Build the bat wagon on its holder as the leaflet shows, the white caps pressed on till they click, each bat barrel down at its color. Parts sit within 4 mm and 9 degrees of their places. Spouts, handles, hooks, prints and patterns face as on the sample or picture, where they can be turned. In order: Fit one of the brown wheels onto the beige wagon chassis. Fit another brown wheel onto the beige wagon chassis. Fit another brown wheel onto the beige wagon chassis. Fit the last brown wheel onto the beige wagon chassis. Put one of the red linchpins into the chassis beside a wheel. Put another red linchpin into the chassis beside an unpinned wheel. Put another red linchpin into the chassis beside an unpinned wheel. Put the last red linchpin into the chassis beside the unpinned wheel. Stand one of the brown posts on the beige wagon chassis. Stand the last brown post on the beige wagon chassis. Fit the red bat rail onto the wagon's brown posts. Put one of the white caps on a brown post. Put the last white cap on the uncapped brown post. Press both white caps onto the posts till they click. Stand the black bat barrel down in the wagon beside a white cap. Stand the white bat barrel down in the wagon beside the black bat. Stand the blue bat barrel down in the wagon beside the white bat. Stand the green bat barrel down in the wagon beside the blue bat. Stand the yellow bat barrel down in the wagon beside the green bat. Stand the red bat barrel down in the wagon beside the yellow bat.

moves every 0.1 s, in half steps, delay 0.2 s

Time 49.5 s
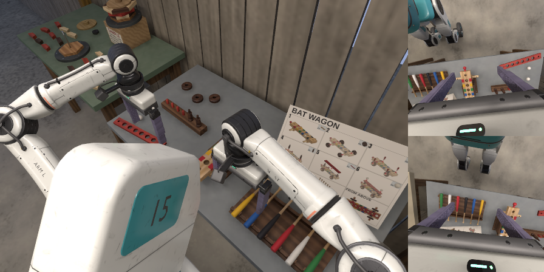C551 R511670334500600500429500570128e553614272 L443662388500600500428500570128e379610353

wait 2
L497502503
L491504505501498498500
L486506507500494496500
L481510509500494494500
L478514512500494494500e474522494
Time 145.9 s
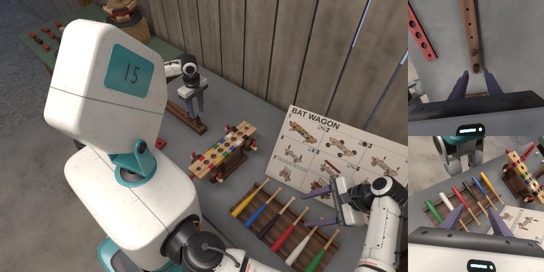C551 R565714341446582521501476597073e561662263 L474722465500600500571500570045e400661452

L500546500
L502560501
L502552501
L500536500
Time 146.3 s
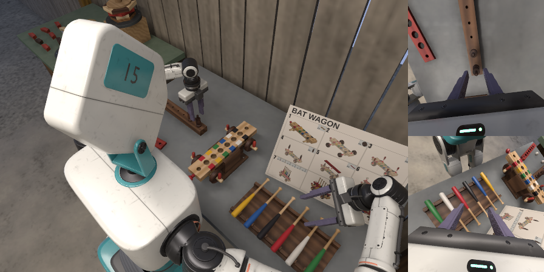C551 R565714341446582521501476597073e561662263 L474728465500600500571500570045e400664452

hold
L500504500
L500500500
L500500500500500500460
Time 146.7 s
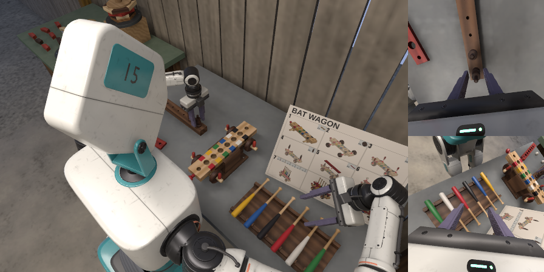C551 R565714341446582521501476597073e561662263 L474736465500600500571500570045e400667451

L500500500500500500460
L500500500500500500460
hold
L500500500500500500463
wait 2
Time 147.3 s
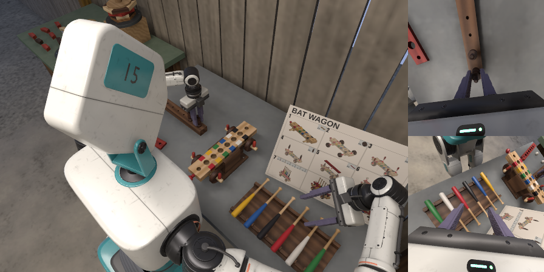C551 R565714341446582521501476597073e561663263 L474736465500600500571500570023e400667451

hold
R492500508499502502460 L500488500
R483500519500506504460 L500476500e499484502
R470502535500510506460 L500462500
R458502549500514511460 L503454499
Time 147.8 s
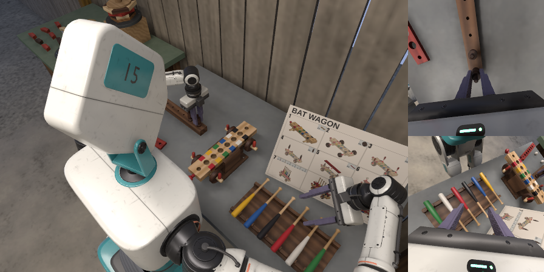C551 R564714342446581521502476597073e561663263 L474734465500600500571500570022e400667451

R444502566499518513460 L516452494
R436502575500520515467 L532454485
R433502578499522517500 L558458476
R432502580499522517500 L580462464
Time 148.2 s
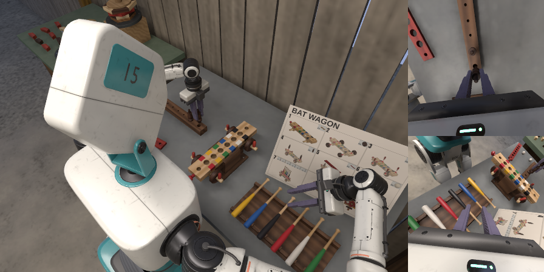C551 R553714354442577527515478596033e562664266 L476725464500600500571500570022e401663452

R434502581499522517500e505508528 L591462460
R434502581501524518500 L593462459
R434502581501524518500 L595464460e592476478
R432504580499522517500 L595466460e591474469
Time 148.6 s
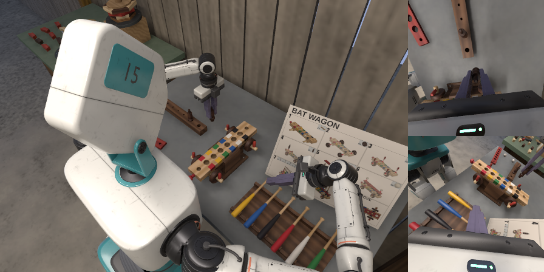C551 R539715372438570536534482592000e563668273 L493716456500600500571500570022e417659451

R434502581499522517500 L592476461e587478463
R436502580499524517500 L590488462
R436504580500524515500 L581504467
R436504580500522515500 L569514470
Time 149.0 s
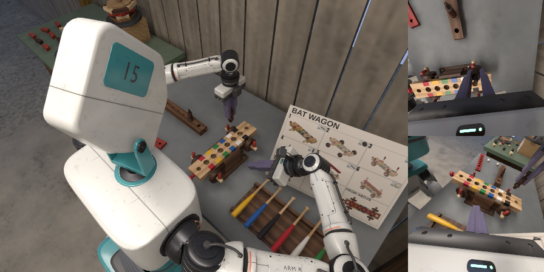C551 R524715389436561546551488585000e564671282 L514710447499600500571501570022e438654444

R437504578500522515500 L548516479
R441506573500522515500 L528514490
R451508560502518512500 L512508496
R466514544501512509500e495508533
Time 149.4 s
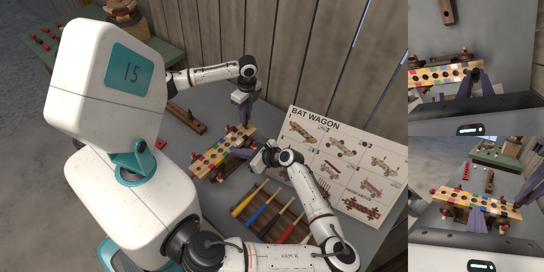C551 R510716406438554557565496576000e563675293 L527712441500600500571500570022e452654434

R480520526500508504500
R490522513501506503500
R496518505
R501514503500500500500
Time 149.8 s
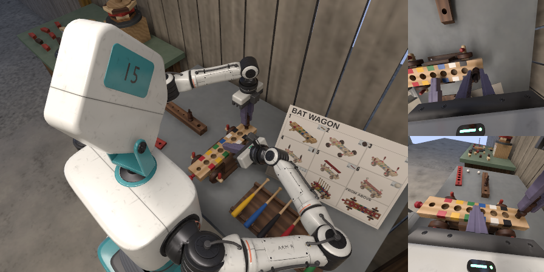C551 R503719415440551562572500570000e562678300 L528713441500600500571500570022e454655433

R502510501
hold
hold
hold
R502512501 L500504500
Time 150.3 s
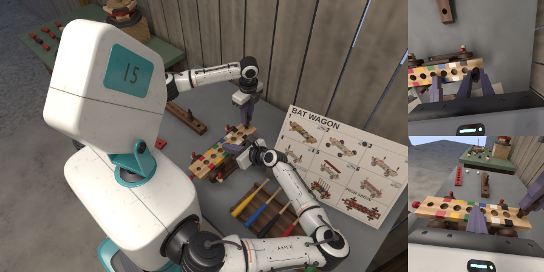C551 R503720415439549563572500570000e562679301 L528713441500600500571500570022e454655433

L502508501
R502514501 L501512503
L501516503
L501520503
R502516501 L500522500
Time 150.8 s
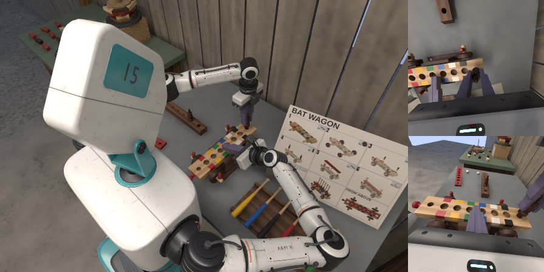C551 R503720415439549563572500570000e562680301 L528714441500600500571500570022e454655433

L500522500500500500500
L500524500
L499526502
L499524502
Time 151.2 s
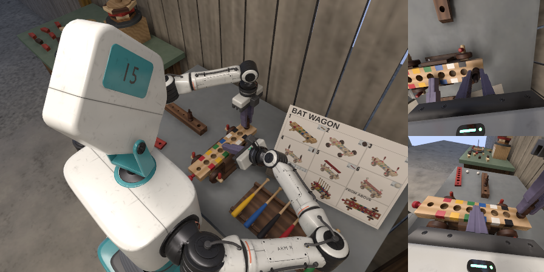C551 R503720415439549563572500570000e561680301 L528717441501600501571499570022e453657433

L500520500
hold
hold
L498512499
L498504499498500499513
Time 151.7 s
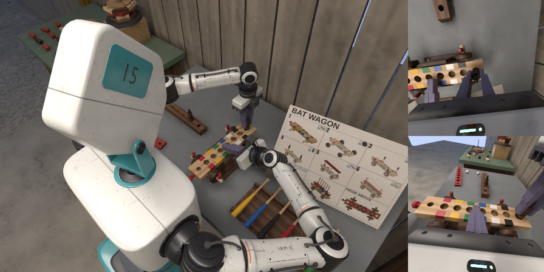C551 R503720415440549563572500569000e561680301 L528718441501600501571499570022e453658433

L498502499
hold
L498502499499500502500
L499498502
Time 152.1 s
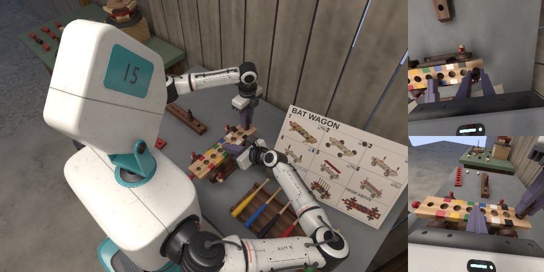C551 R503720415439549563572500570000e561680300 L528718441501600500571499570034e453658434

L501490503
L501478503
L499460502
L497450503500500500509e500466500
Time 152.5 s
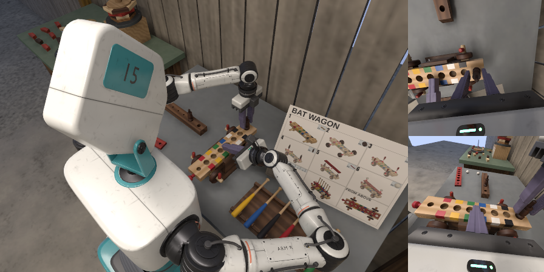C551 R503720415439549563572500570000e561680301 L528717441501600500571500570035e453658434

L482458512
L460474522
L438496535
L421514545
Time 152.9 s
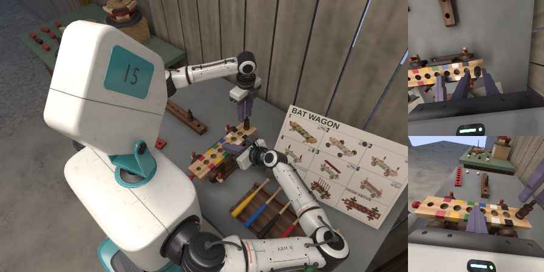C551 R503720415439549563572500570000e561680301 L524707442501600500571499570044e451652435

L413526548
L411526547
L410526549e413512533
L410526549e411506526
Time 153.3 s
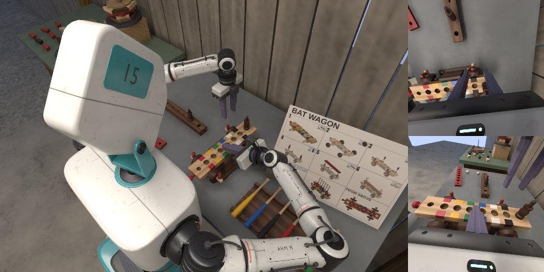C551 R503720415439549563572500570000e562680300 L507710452501600500571499570044e435655445

L410526549e414510518
L410526549
L410526549
L413524546
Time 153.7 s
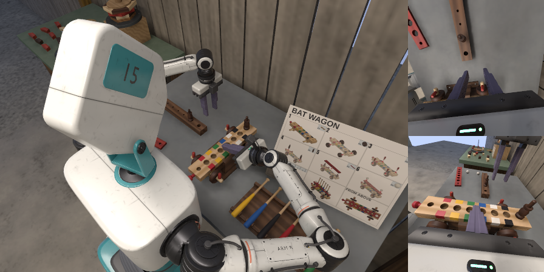C551 R503720415439549563572500570000e561680301 L487716462501600500571499570044e415658451

L421522543
L433520537
L452516526
L474508515
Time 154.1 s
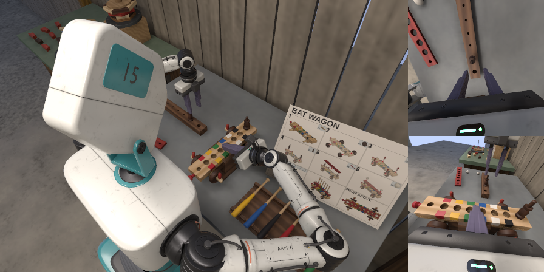C551 R503720415439549563572500570000e561680301 L469720472501600500571499570044e398660452

L488504508
hold
hold
hold
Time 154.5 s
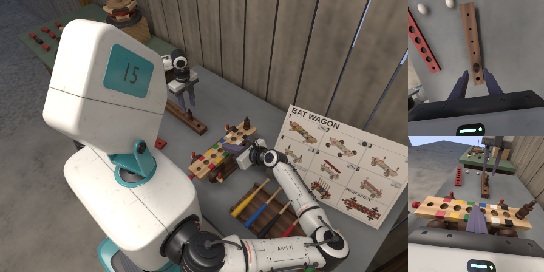C551 R503720415439549563572500570000e561680301 L464722475501600500571499570044e392661451

hold
hold
L503502503
hold
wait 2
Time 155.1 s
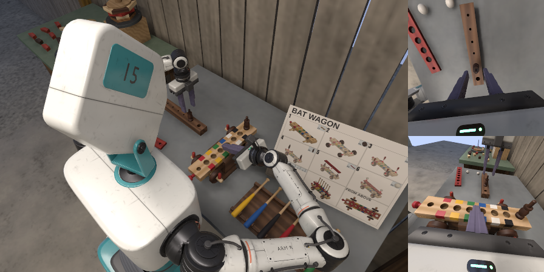C551 R503720415439549563572500570000e561680301 L464722475501600500571500570044e393661451

L500514500
L500530500
L499550502
L501560503e504516500
L502554501499500502500e503510499
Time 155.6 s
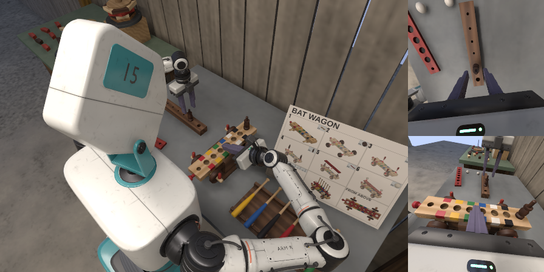C551 R503720415439549563572500570000e561680301 L464725475501600500571500570044e393662451

L502536501
L499518502
hold
hold
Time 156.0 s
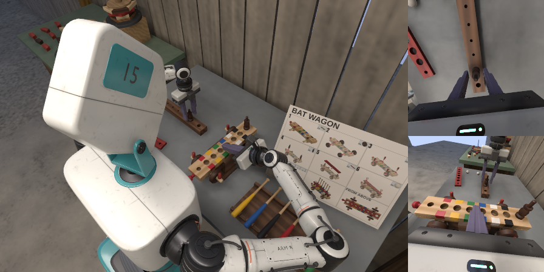C551 R503720415439549563572500570000e561680301 L464735475500600500571500570044e393665451

L502502501500500500460
L502502501500500500460
L500502500500500500460
hold
L501500503500500500466
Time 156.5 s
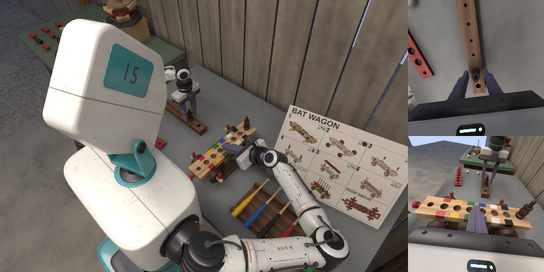C551 R503720415439549563572500570000e561680301 L464736475500600500571500570044e393665451

hold
hold
hold
hold
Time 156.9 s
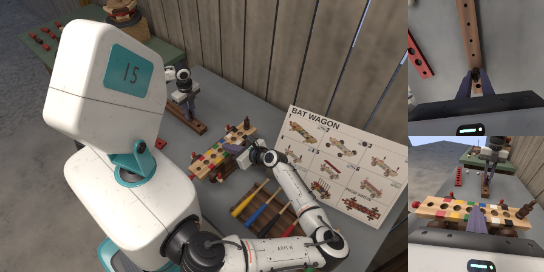C551 R503720415439549563572500570000e561680301 L464736475500600500571500570022e393665451

hold
L500490500
L500478500
L499464502
L500456500
L504456484
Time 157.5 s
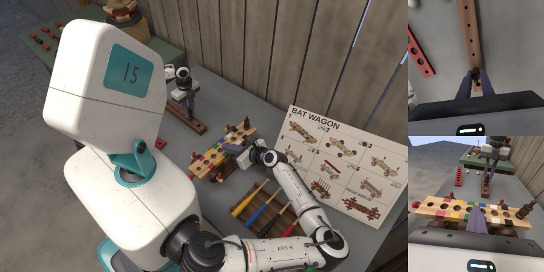C551 R503720415439549563572500570000e561680301 L464732475500600500571500570022e393664451

L507460464
L512466436
L516472411
L516476398
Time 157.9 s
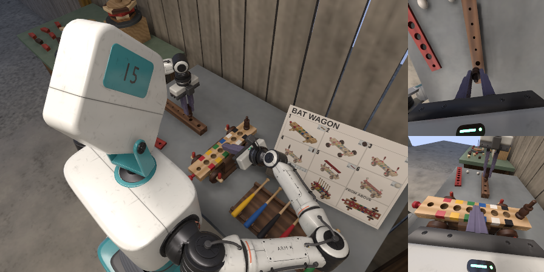C551 R503720415439549563572500570000e561680301 L465723469500600501571499570022e392662451

L517474397e512486503
L517474397
L517474397
L517474397
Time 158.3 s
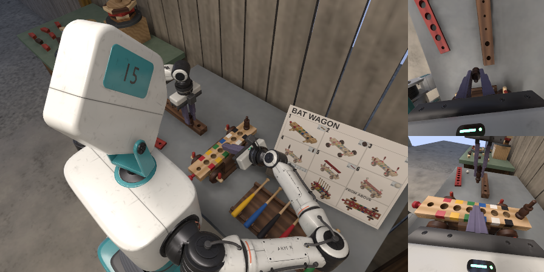C551 R503720415439549563572500570000e561680301 L468717447500600501571499570022e393660451

L520476396
L520480396
L517486397
L516494398
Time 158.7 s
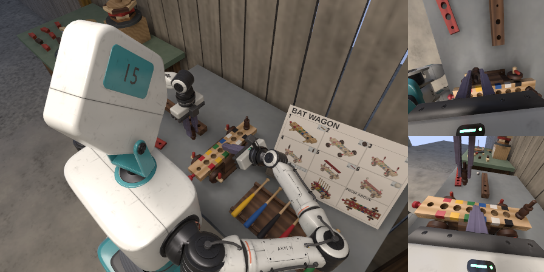C551 R503720415439549563572500570000e562680301 L472711424500600501571499570022e402658452

L518504401e574492490
L516512411e568494487
L513516423
L510514446
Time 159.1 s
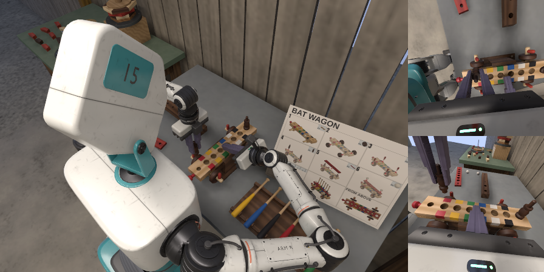C551 R503720416439549563572500570000e561680301 L475710402500600501571500570022e417656451

L507512468
L503506488
L501502498
hold
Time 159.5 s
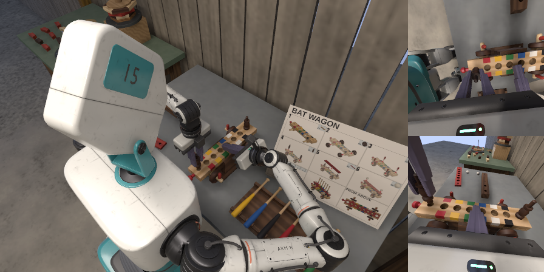C551 R503720416439549563572500570000e561680301 L477713391500600500571500570022e428656448

hold
L501504503498500499500
L502510501
L502516501
L502518501
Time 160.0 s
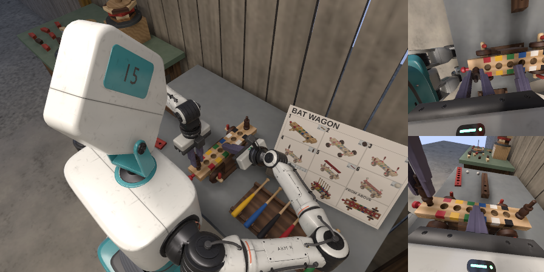C551 R503720416439549563572500570000e561680301 L477713391500600499571500570022e428657448

L501520503
L499524502
L499526502
L499524502
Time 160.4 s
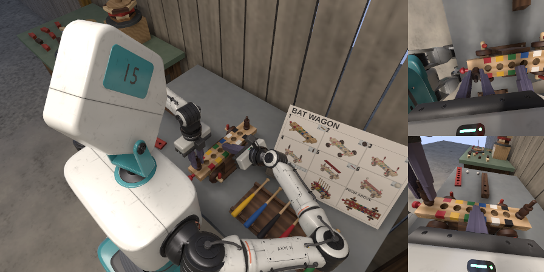C551 R503720416439549563572500569000e561680301 L477717391501600499571500570022e427658448

hold
L499514502
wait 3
L499508502
L497504501500500500513
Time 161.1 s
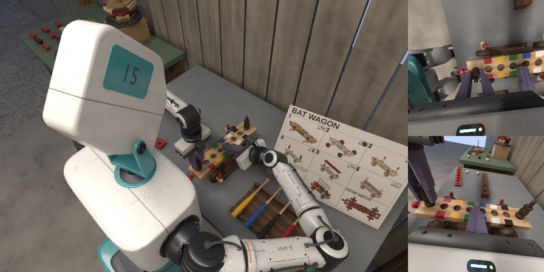C551 R503720416439549563572500569000e561680301 L477718391501600500571500570022e427660448

hold
hold
hold
R503514499 L501498503
R503504499 L502488501
